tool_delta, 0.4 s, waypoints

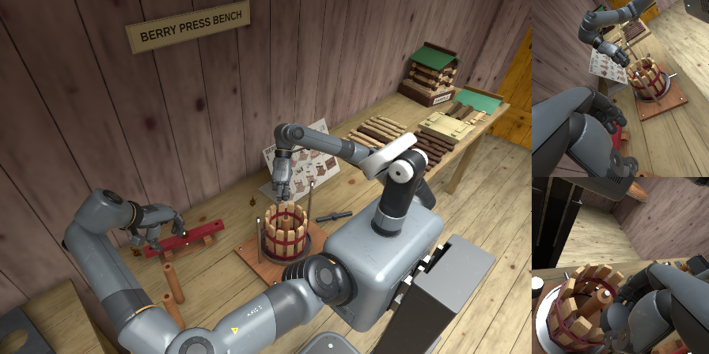R 58 813 844, 0 100 0, -21 0 -98, 35, tips 17 20 124, 26 72 124, 6 72 125, -14 43 56. L -263 653 509, 0 100 0, -56 0 -83, 44, tips 17 -16 123, 26 -77 125, 6 -77 124, -13 -40 67. Base. Camera 1057, -1 66 75, 100 1 0

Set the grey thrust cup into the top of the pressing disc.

R518561509499499482485t502512498i499494499m500496499r500500500 L500500500t500500500i500500500r500500499 B500500500
